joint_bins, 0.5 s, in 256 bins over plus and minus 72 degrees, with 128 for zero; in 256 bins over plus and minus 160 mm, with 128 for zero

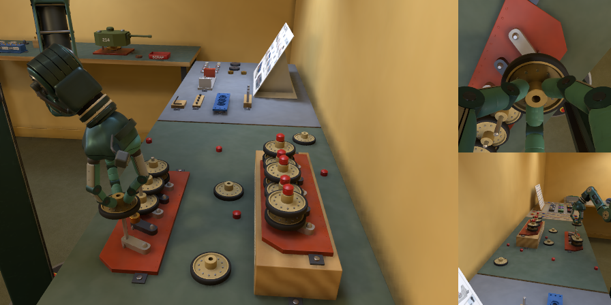R joints 98 17 105 36 -99 129, 85 -411 122, 0 0 -100, -83 56 0, 15, tips 0 -15 152, 15 9 152, -13 8 153. Torso joints 725. Base. Camera -33 -985 500, 47 76 -46, 86 -52 2

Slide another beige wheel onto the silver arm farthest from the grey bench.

127 128 126 127 130 128 1 128 128 128 128 128 128 128 128 128 128 128 128 128
